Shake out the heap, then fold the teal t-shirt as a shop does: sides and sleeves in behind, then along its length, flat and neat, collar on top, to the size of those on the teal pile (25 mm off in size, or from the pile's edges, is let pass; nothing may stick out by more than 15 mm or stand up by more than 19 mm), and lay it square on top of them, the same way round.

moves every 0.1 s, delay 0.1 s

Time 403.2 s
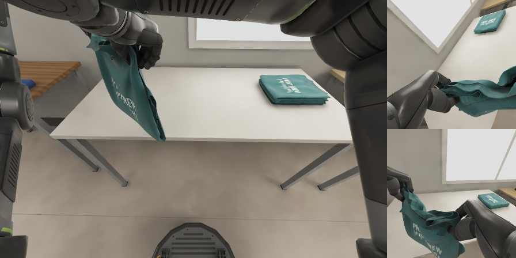C548 R465528335459582541553485583002t512540624i516556626m503557626r487550623l472551609e550502298 L429528372500600500450500414002t520463624i527446626m504447625r487453622l472451609e408538304 E500542

R501499498500500500500
L501498499
hold
hold
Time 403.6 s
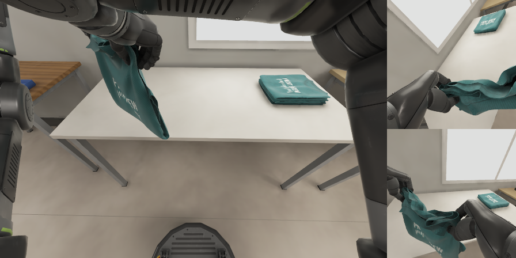C548 R465528335459582540553485583002t512540624i516556626m503557626r487550623l472551609e549502297 L429528372500600500450500414002t520463624i527446626m504447625r487453622l472451609e407538304 E500542

hold
R502499499
R503499499 L503498498
R503498499
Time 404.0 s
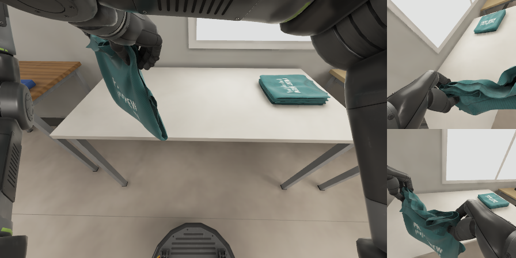C548 R465528335459582540553485583002t512540624i516556626m503557626r487550623l472551609e550502297 L429528372500600500450500414002t520463624i527446626m504447625r487453622l472451609e407538304 E500542

L503498499
hold
hold
hold
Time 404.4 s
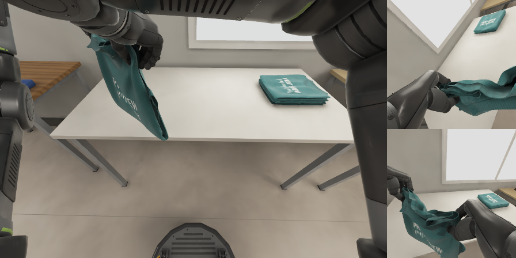C548 R466528335459582540553485583002t512540624i516556626m503557626r487550623l472551609e550502297 L429528372500600500450500414002t520463624i527446626m504447625r487453622l472451609e408538304 E500542

hold
hold
hold
hold
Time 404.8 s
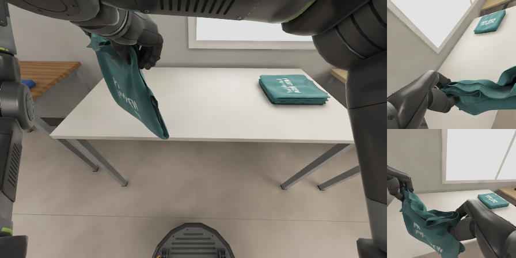C548 R466528335459582540553485583002t512540624i516556626m503557626r487550623l472551609e550502297 L429527372500600500450500414002t520463624i527446626m504447625r487453622l472451609e408538304 E500542

hold
hold
hold
hold
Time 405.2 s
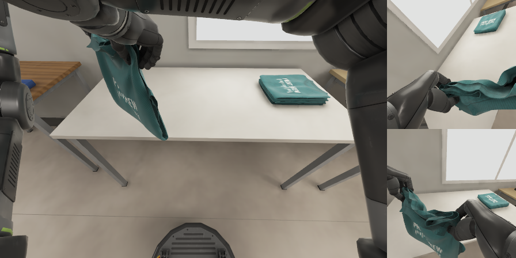C548 R466528335459582540553485583002t512540624i516556626m503557626r487550623l472551609e550502297 L429527372500600500450500414002t520463624i527446626m504447625r487453622l472451609e408538304 E500542

hold
B501500499
B506499493
B513498484
R503500502 B521496475
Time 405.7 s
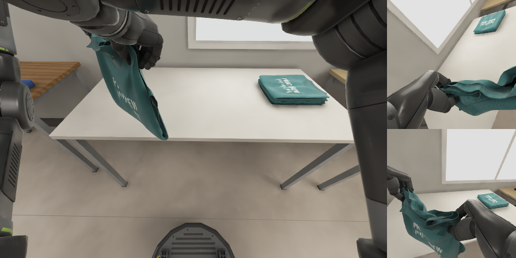C548 R466527335460582541553485583002t512540624i516556626m503557626r487550623l472551609e550502298 L429527372500600500450500414002t520463624i527446626m504447625r487453622l472451609e408538305 E500542

B529494467
B537493459
B543492451
B548490444
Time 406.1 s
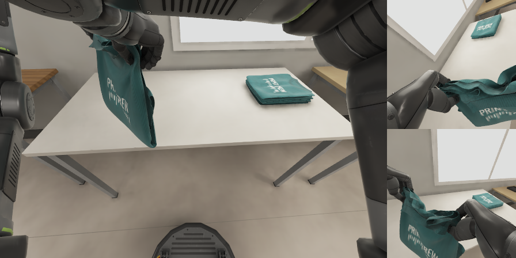C548 R466528335460582541553485583002t512540624i516557626m503557626r487550623l472551609e551502298 L429527372500600500450500414002t520463624i527446626m504447625r487453622l472451609e408538305 E500542

B552488439
B555487435
B558487432
B559487431
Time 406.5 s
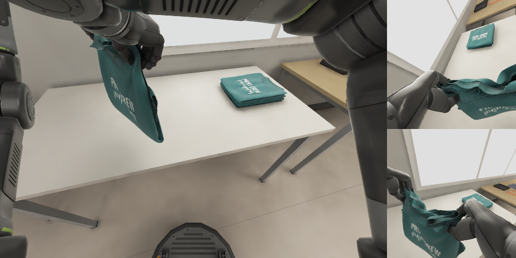C548 R466528335460582540553485583002t512540624i516556626m503557626r487550623l472551609e551502298 L430528372500600500450500414002t520463624i527446626m504447625r487453622l472451609e409538304 E500542

B560486429
B559486431
B558487432
B555488436
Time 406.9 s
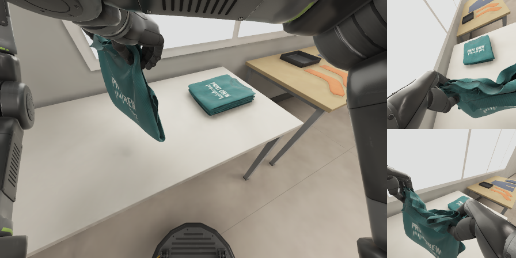C548 R466528335460582540553485583002t512540624i516556626m503557626r487550623l472551609e551502297 L430528372500600500450500414002t521463624i527446626m504447625r487453622l472451609e408538304 E500542

L501498497 B551489441
B546490447
B540492453
B534493460
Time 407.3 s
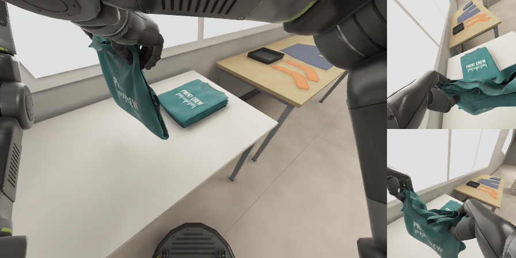C548 R466528334459582540553485583002t512540624i516556626m503557626r487550623l472551609e550502296 L429528371500600499450500414002t521463624i527446626m504447625r487453622l472451609e408538303 E500542

B527495468
B520497477
B512498486
hold
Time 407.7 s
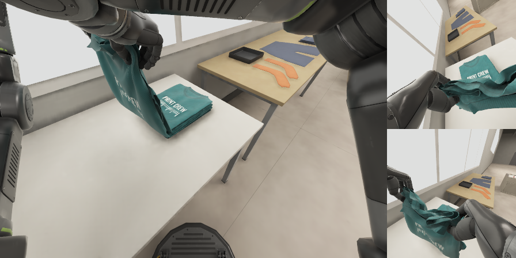C548 R466528334459582540553485583002t512540624i516556626m503557626r487550623l472551609e550502296 L429528371500600499450500414002t521463624i527445626m504447625r487453622l472451609e407538303 E500542

hold
B500500500
hold
hold
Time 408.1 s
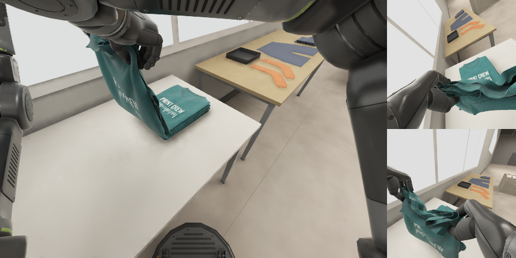C548 R466527334459582541553485583002t512540624i516556626m503557626r487550623l472551609e550502298 L429527371500600500450500414002t521463624i527445626m504447625r487453622l472451609e407538304 E500542

hold
hold
hold
hold
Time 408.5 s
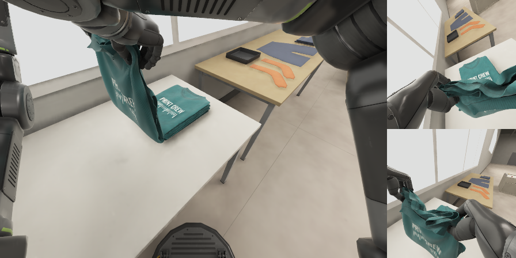C548 R466528335459582540553485583002t512540624i516556626m503557626r487550623l472551609e550502297 L429528372500600499450500414002t521463624i527445626m504447625r487453622l472451609e408538304 E500542

hold
hold
hold
hold
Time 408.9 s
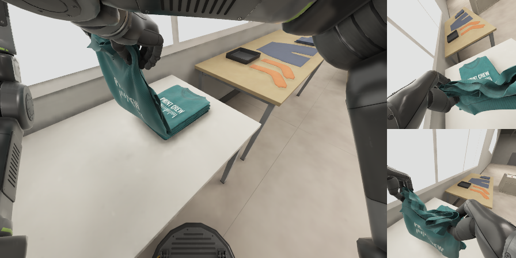C548 R466528335459582540553485583002t512540624i516556626m503557626r487550623l472551609e550502298 L429528372500600500450500414002t521463624i527445626m504447625r487453622l472451609e408538304 E500542

hold
hold
hold
hold
